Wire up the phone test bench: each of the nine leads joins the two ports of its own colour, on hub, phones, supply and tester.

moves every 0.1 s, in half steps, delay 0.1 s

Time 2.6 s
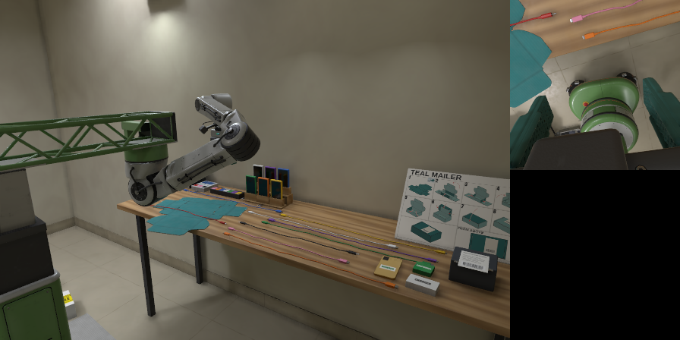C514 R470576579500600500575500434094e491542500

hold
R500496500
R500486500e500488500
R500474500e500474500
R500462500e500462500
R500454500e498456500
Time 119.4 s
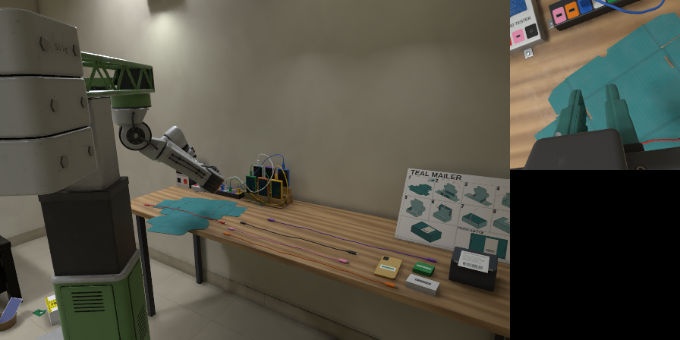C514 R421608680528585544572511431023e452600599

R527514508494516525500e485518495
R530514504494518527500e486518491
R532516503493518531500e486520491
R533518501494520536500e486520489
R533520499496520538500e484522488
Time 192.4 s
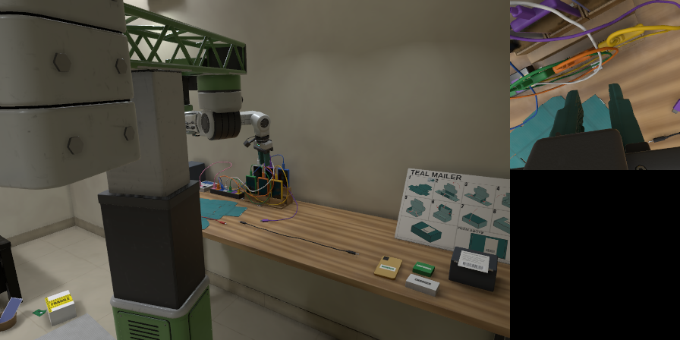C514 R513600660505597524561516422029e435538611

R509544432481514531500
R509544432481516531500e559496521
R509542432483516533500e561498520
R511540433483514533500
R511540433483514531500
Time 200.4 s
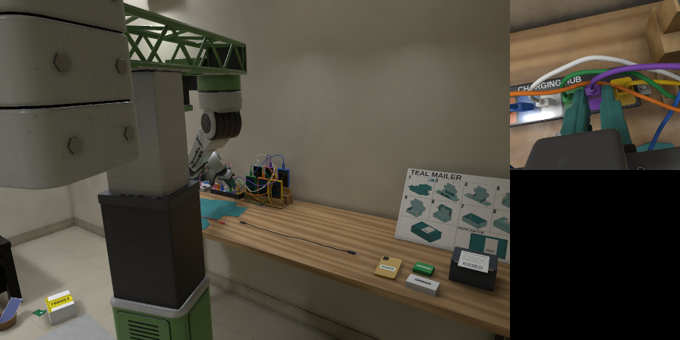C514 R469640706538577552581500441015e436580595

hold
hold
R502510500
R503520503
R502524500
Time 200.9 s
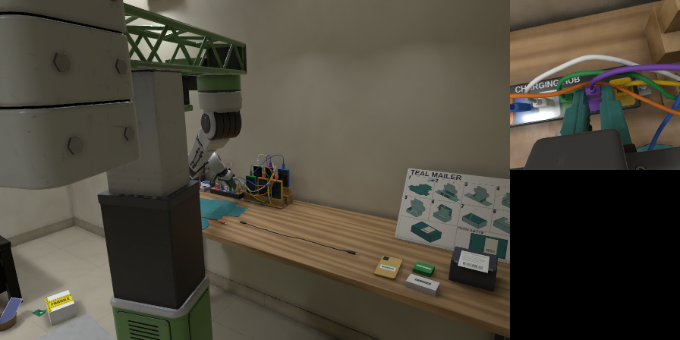C514 R469642706538577552581500441015e437580595

R502520500
R500518498
R501522496
R501526496
R501528494
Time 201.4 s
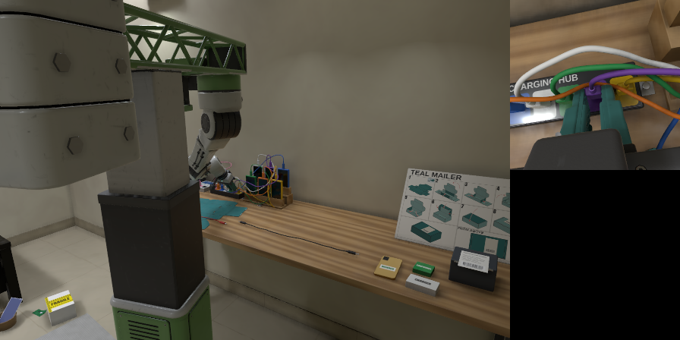C514 R469645706538576553581500441015e439582595

R501524494
hold
hold
hold
R503512497
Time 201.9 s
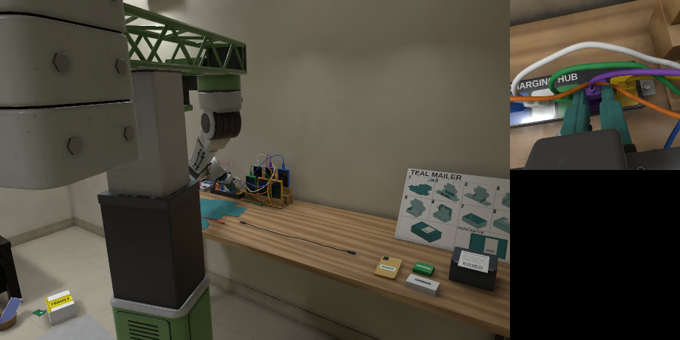C514 R469646706539575554581500441015e440582595

R502504498495500503510
R500502498495500503508
hold
R500502498
hold
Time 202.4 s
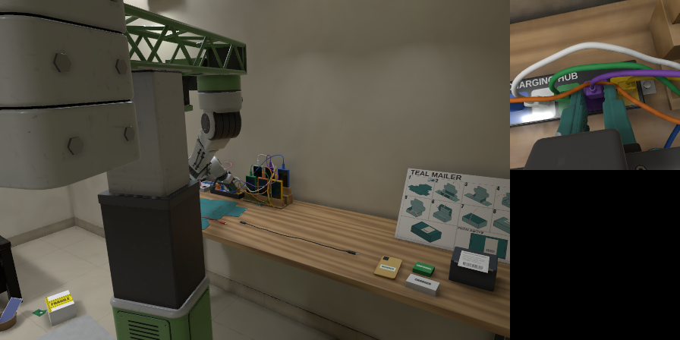C514 R469646706538576552581500442023e440582595

hold
hold
hold
hold
hold
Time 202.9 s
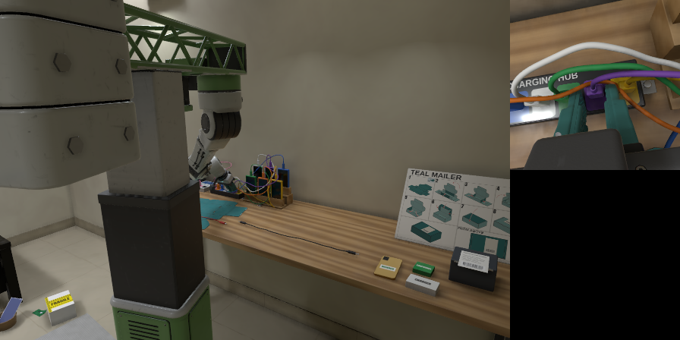C514 R469646706538577552581500442022e440582596

hold
hold
R493478486500502500500e469498485
R482456469e440500466
R467432454e422500452
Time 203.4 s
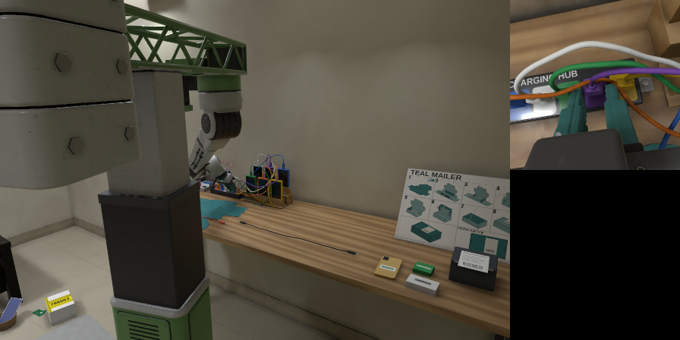C514 R467643705538577552581500441023e438582595

R461422446e420498444
R454414441e423494442
R453416436e429492441
R451420432e436490439
R448426429e440492436
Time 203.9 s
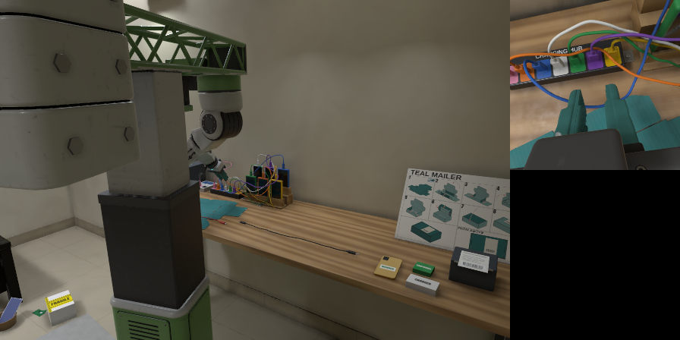C514 R457623690538577552581500441023e418581580

R446430429e446492437
R448438431e454492441
R459452444
R472468461
R486484481
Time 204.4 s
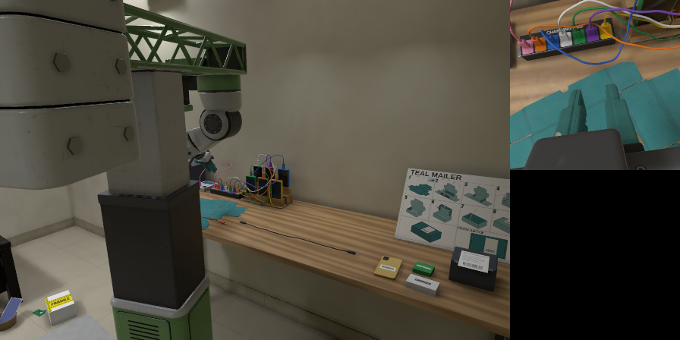C514 R445607673538577552581500441023e405579564

hold
hold
hold
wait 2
B503503506
B509510517
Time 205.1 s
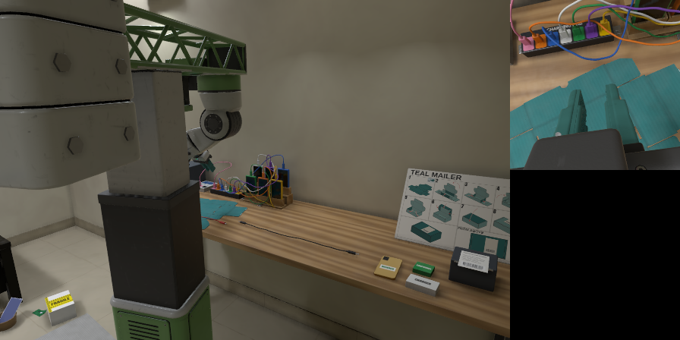C514 R443606671538577552581500441023e404579562

B516518528
B522524539
B526530549
B530535557
B533540563
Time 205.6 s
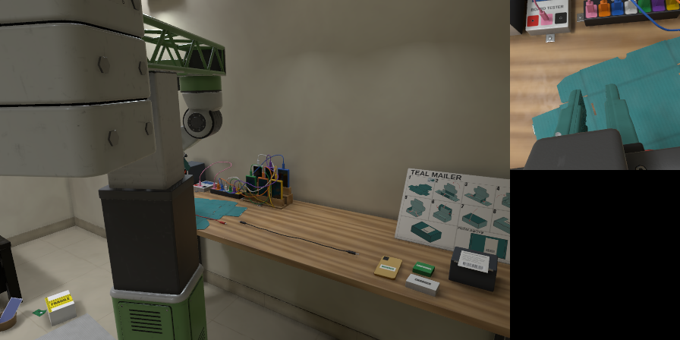C514 R402606682530577557588500453023e382579567

B535543568
B536544570
B536543570
B535542568
B533540564
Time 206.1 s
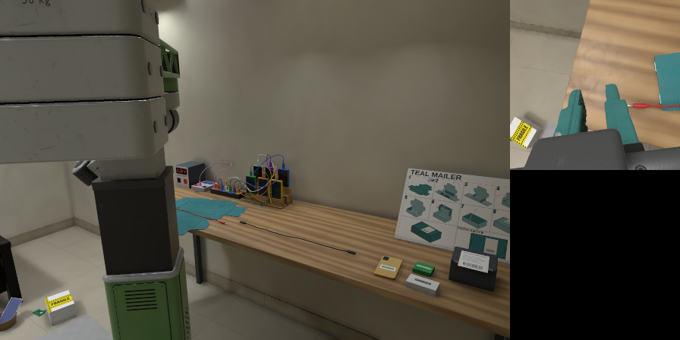C514 R325606686515577563597500478023e336579570

B530536558
B526530550
B521524540
B516518529
B510511517
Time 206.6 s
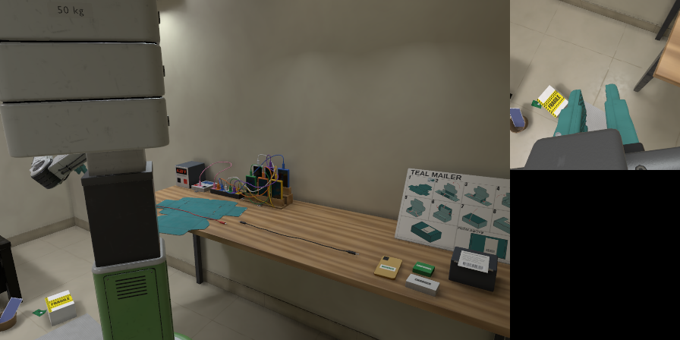C514 R269606676503577564600500496023e300579564

hold
hold
hold
R498506500
R500518500e500518500
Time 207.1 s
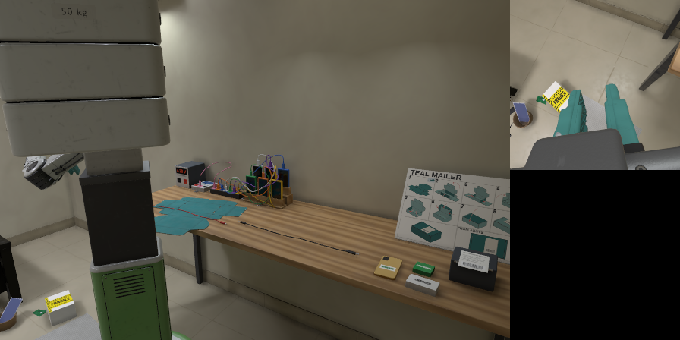C514 R264606674501577564600500498023e294579562

R500534500e500536500
R500548500e502548500
R500550500e504548501
R500546500e502544500
R500542500e500540500
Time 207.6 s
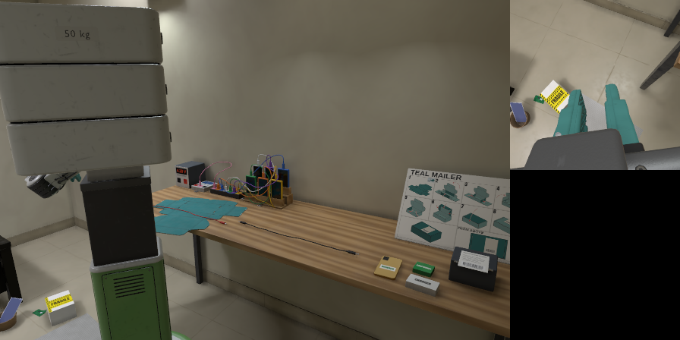C514 R264617674501577564600500498023e295588562

R500536498e498538500
R500538498e498540500
R500538500e498540500
R502530500e496536501
hold
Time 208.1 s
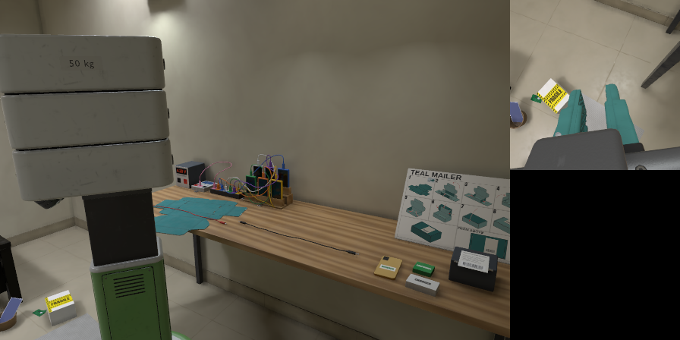C514 R264628674501577564600500498023e295599562

R500502500
hold
hold
hold
R526498502497504503500
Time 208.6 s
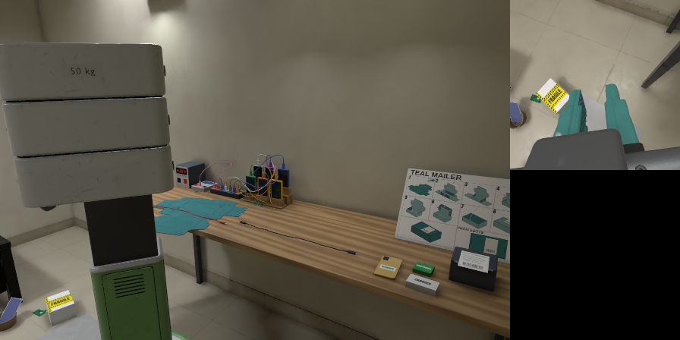C514 R264629674501577564600500498023e294601562

R556498504496510509500
R585496506493516515500
R599496505492518517500e497496497
R609494508492518519500
R611494506489518520500
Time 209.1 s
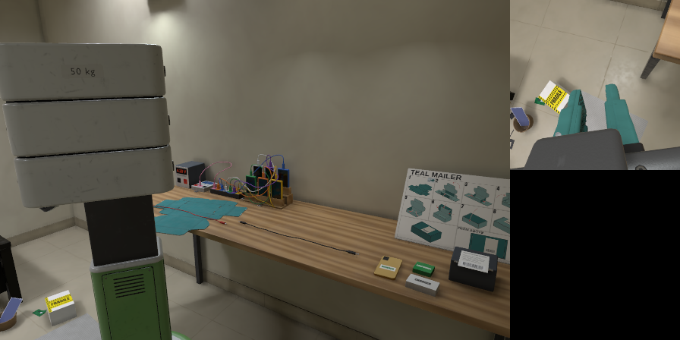C514 R283628676500580560599511487023e295601561

R613494508489520520500
R611494508490520518500
R611496508490520518500e486482546
R611494508492520519500e485478558
R611494508492520519500
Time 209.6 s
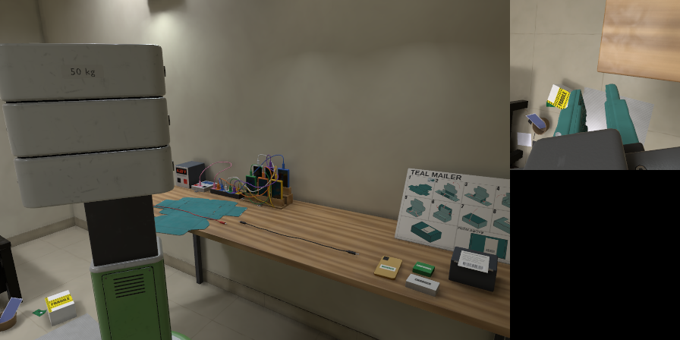C514 R312626678494585553591526468023e292598569

R611494508490520518500
R611494508489520520500
R611494508489520520500
R611494508490520518500
R611494508492520519500e531476621
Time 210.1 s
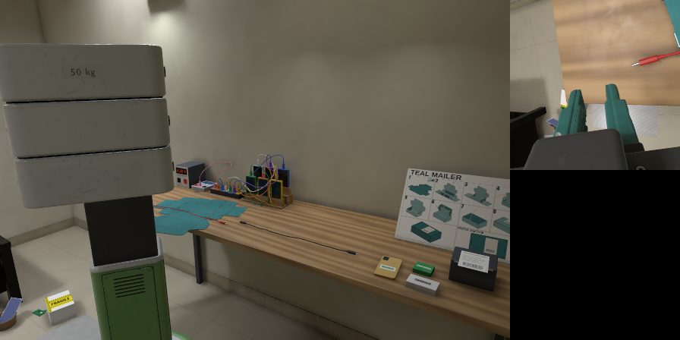C514 R342625681488587547578538450023e291593593

R609494508492518519500e544472626
R609494508491518521500e552456634
R609494506489520520500e559426640
R611494500489520520500e570404638
R610494493489520520500e590398630
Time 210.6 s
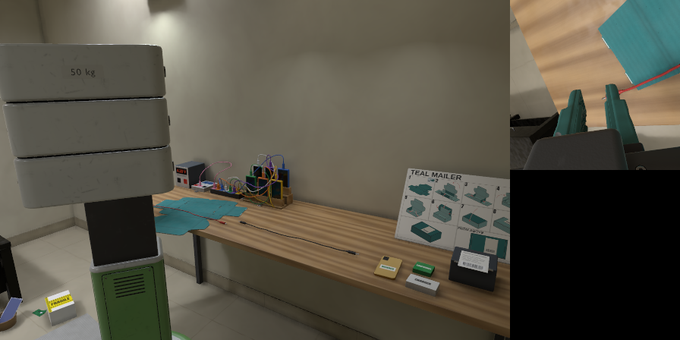C514 R371623683480588542560545434023e303582628

R610496485489522520500e607396618
R608498477489522520500e621402602
R605498468489520520500e639408586
R603500459489520520500
R601502451489520520500
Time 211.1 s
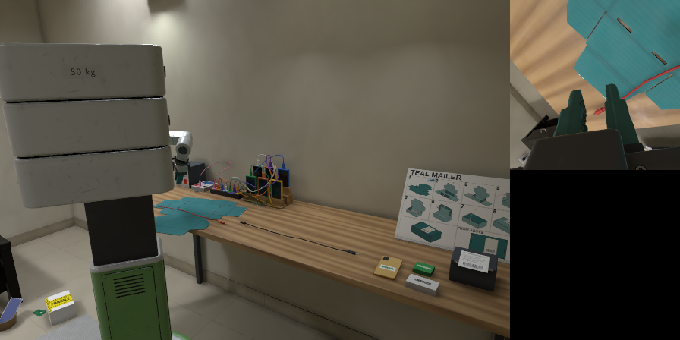C514 R400623677470587539537548420023e332556658

R594506443490520518500
R589504438490520518500
R587504431489520520500
R585506429489520520500
R583506428492520519500
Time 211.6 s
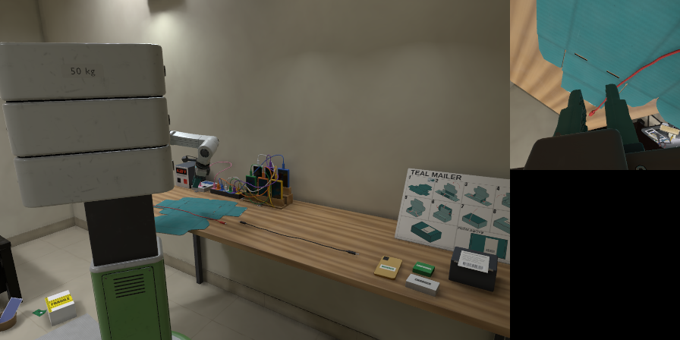C514 R424624661461585537512544411023e367558667

R583506428492520519500
R585506429489520520500
R585506429489520520500
R583506428492520519500
R583506428492518519500
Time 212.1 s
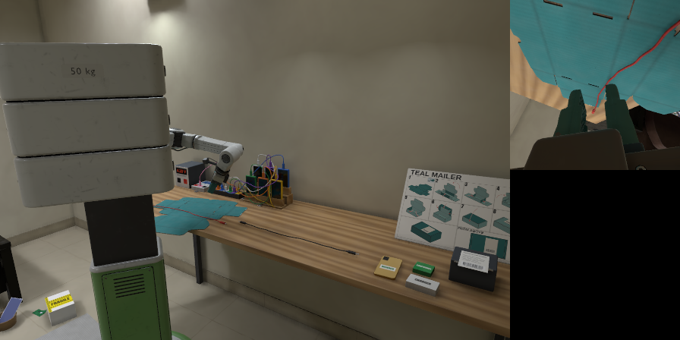C514 R447626642453580538488536408023e401562662

R583506428490518518500
R583504428490520518500
R585504429490520518500
R585506429492520519500
R585506429492520519500
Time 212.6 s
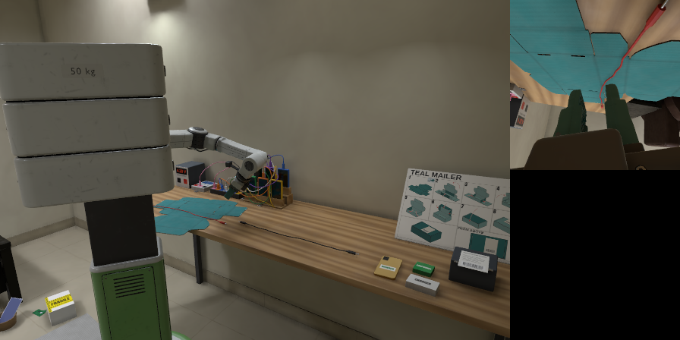C514 R470627623446574540466524409023e432560645

R583508430490520518500e605434378
R580520434489520520500e593458367
R576532443490520518500e568516378
R539566463489520520500
R506584491492518517500
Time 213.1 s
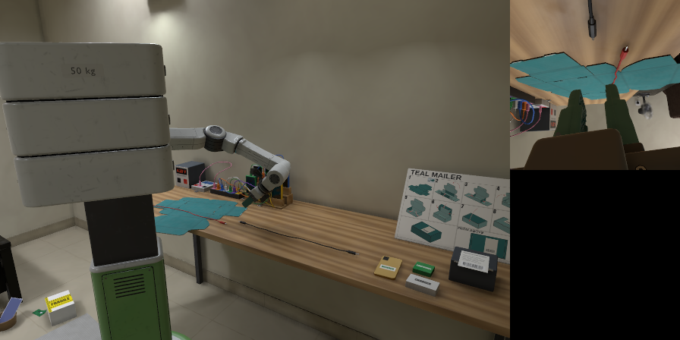C514 R490633606440567544447508416023e456556614

R488576508494512511500
R487554512497508505500
R492526507
hold
R498500500
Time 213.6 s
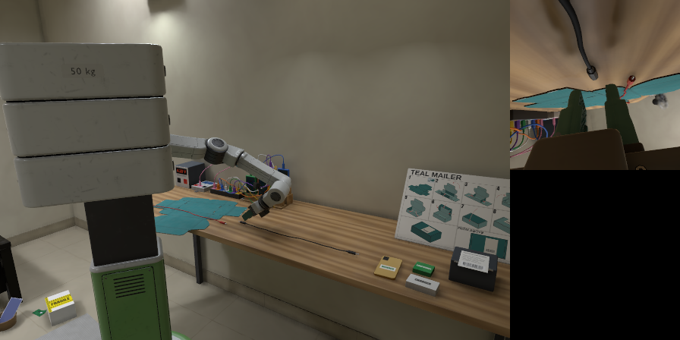C514 R489647607439564546440500420023e458569607

hold
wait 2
R498500502
hold
R498500502
hold
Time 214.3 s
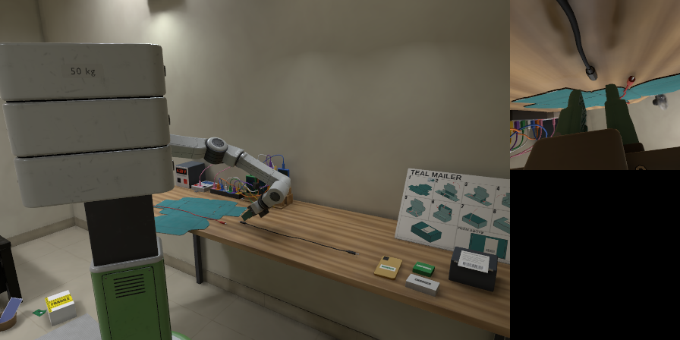C514 R488648607439564546440501420023e457569608

hold
R490514510
R480528518
R480534516
R490528508e498512500
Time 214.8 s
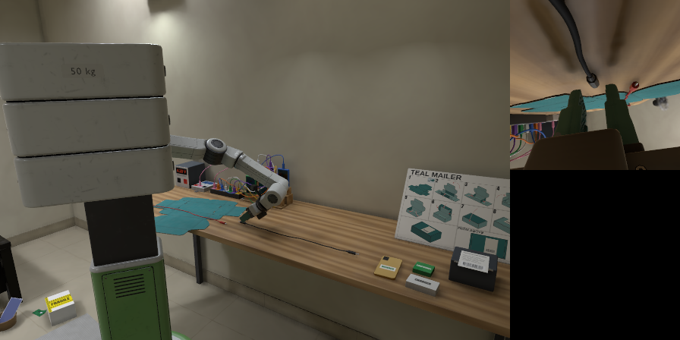C514 R485651610439564546440501420023e456570610

R495516503
hold
R500502500
R500502500498498500477
hold
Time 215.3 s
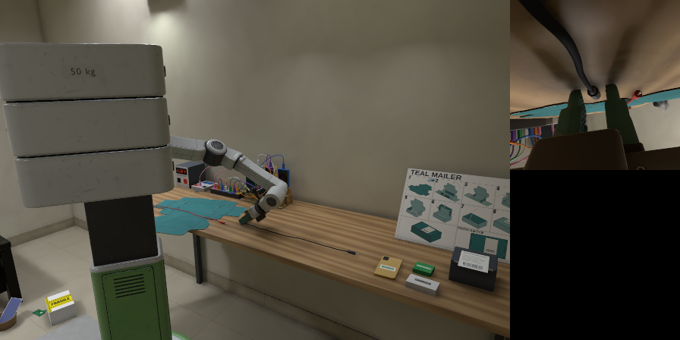C514 R484654611439564546440500420023e456572610

R500502500500500500500
hold
hold
hold
hold
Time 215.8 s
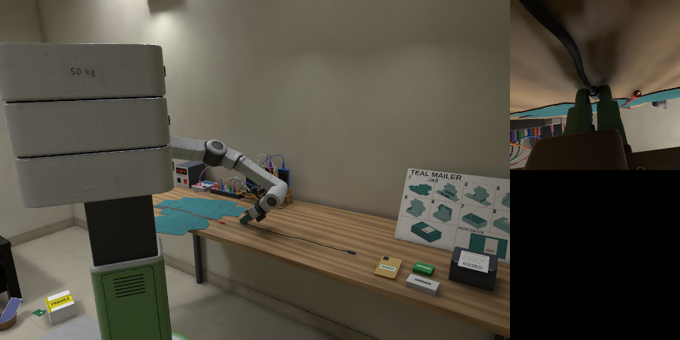C514 R484654610438564546440500420010e456572610

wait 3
R495478505500498498500
R489452512501496494500
R471434528501490484500
R454432543503482476500e451416604
R443430555504478470500
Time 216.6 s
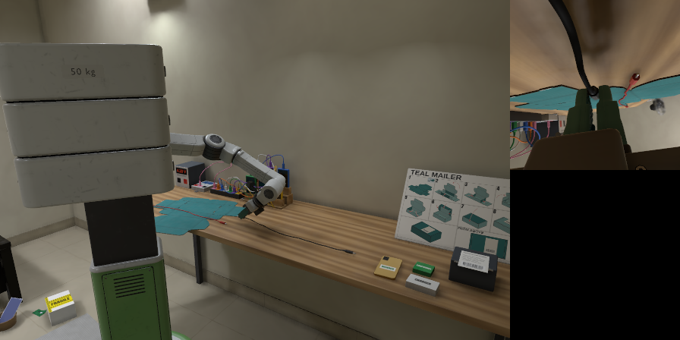C514 R482646613441567545443504418009e453564619

R442430557504476470500
R442436561503476470500
R441440565503476470500e403430585
R440448569504476470500e398430574
R439456571504476470500
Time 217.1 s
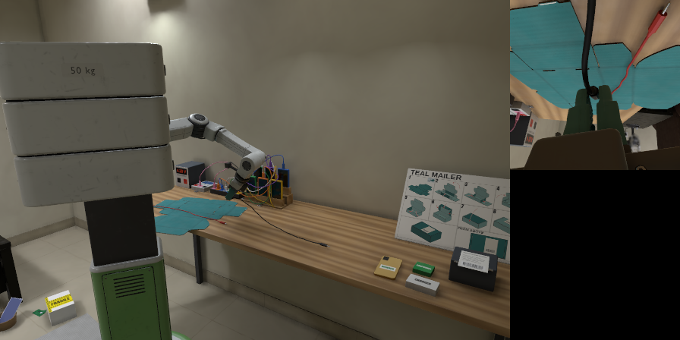C514 R466629629454581536465521409009e431543646

R441464575504478470500
R440472579504478470500e379454549
R439480583504478470500e376462540
R438484585505478468500e370468533
R438486587505478468500e370474523
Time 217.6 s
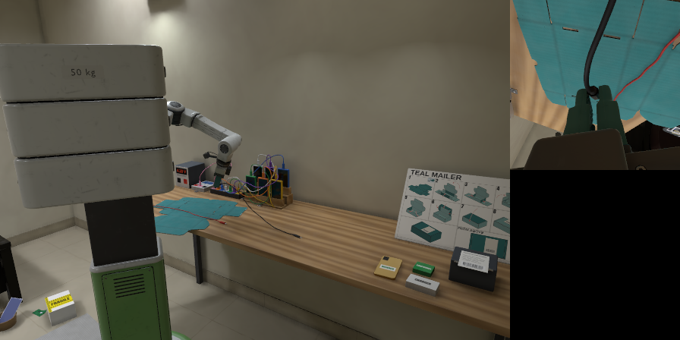C514 R450620649471590532492531405009e400530660

R438486587504478470500e370478512
R438488589504478470500e370486504
R438488589505478468500e370492496
R438486589505478468500e374498489
R440486587505478468500e381504482
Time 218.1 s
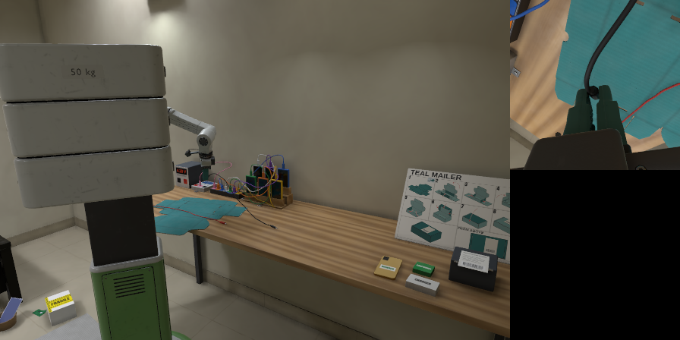C514 R433617672491594532521533408009e365525663

R439488589505478468500e386512477
R443488590505478468500e399516474
R453494592505478468500e417530478
R465500595505478468500e434542483
R478508600505478468500e455552492
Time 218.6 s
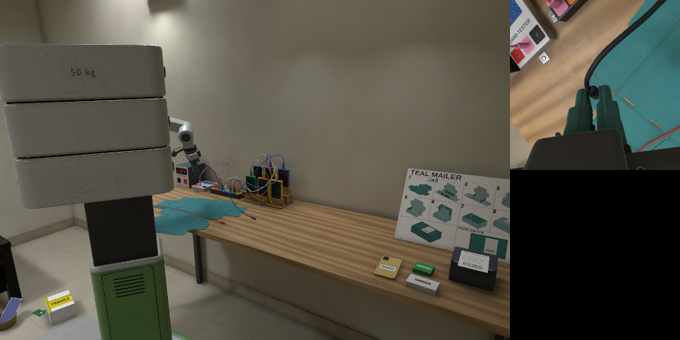C514 R418614696511593536548527416009e337529657

R490516602505478468500e475562501
R504524603505478468500e490568506
R512532603507478469500e506576511
R520544596506478471500
R520556584506480473500
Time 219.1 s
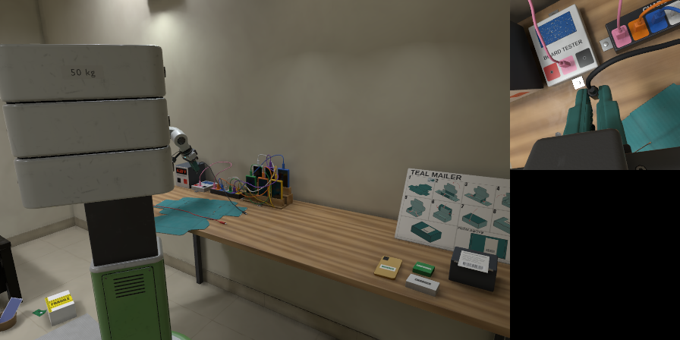C514 R416619723529585544569513429009e331546657

R520570560503484478500e528576510
R519578537504488482500e525566506
R515568518503490488500
R510550508502494492500
R508526502
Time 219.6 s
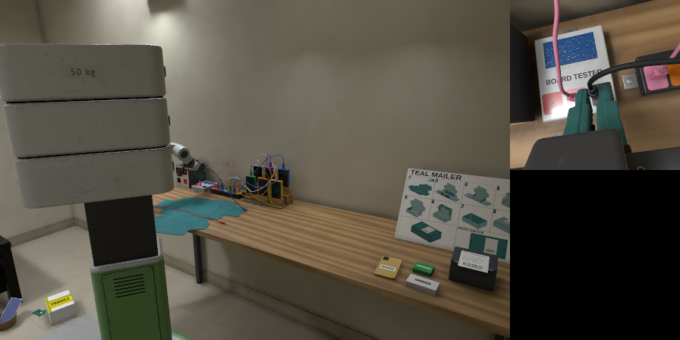C514 R419636738537577552580501440009e336565659

R504510499
hold
hold
hold
hold
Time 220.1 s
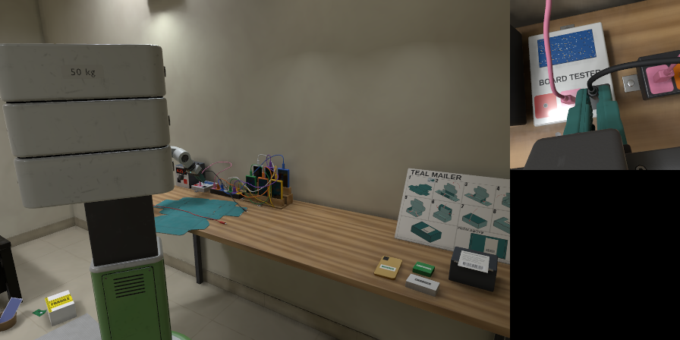C514 R420640739538577552581500441009e337567659

hold
hold
R500498498
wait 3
R502512500
R504522501
